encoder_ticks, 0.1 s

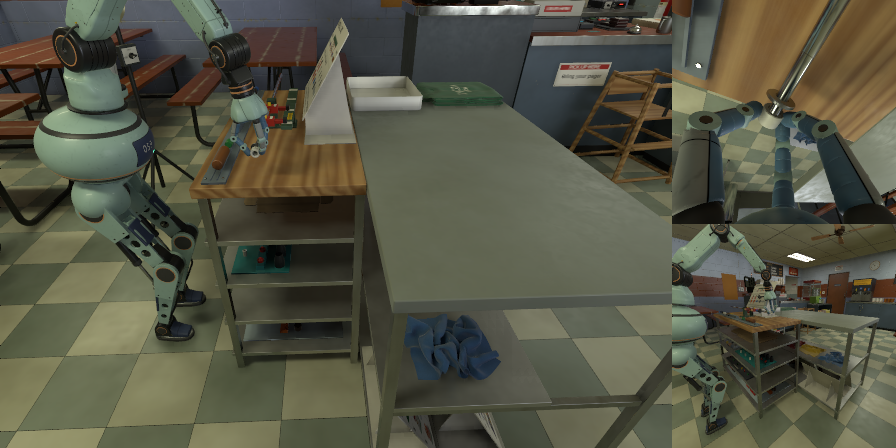R joints 27 34 99 15 33 -39, 490 -236 914, 18 1 -98, 98 -1 18, 15, tips 0 -36 146, 5 2 146, -6 1 147. Torso joints 288. Base. Camera 664 -1225 1332, 3 83 -56, 100 -4 0
2358,2430,3177,2223,2423,1609,15,0,-36,146,5,2,146,-6,1,147,288,0,0,2048

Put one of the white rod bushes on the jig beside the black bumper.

2317,2409,3214,2182,2389,1678,16,0,-26,144,-10,-6,137,9,-6,137,288,0,0,2048
